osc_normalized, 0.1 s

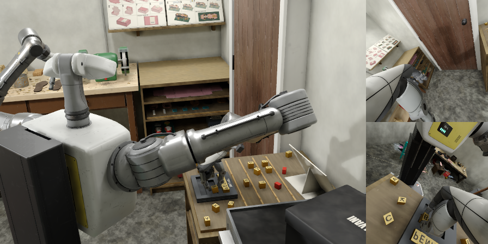R 447 -167 60, 12 -12 -99, -72 68 -17, 7, tips 16 34 134, 17 67 135, 7 48 68, -11 47 60. L 381 557 338, 0 0 -100, -100 0 0, 104, tips 9 10 133, 25 -112 135, 6 -113 135, -11 -113 131. Camera -527 -882 823, 70 60 -39, 64 -77 -5

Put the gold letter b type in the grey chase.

[-0.005, 0.005, -0.008, 0.000, 0.000, 0.000, 1.00, 0.000, 0.000, 0.000, 0.000, 0.000, 0.000, 0.000, 0.000, 0.000, 0.000, 0.000, 0.000, 0.000, 0.000, 0.000, 0.000, 0.000, 0.000, -1.00, 0.000, 0.000, 0.000, 0.000, 0.000, 0.000, 0.000, 0.000, 0.000, 0.000, 0.000, 0.000]
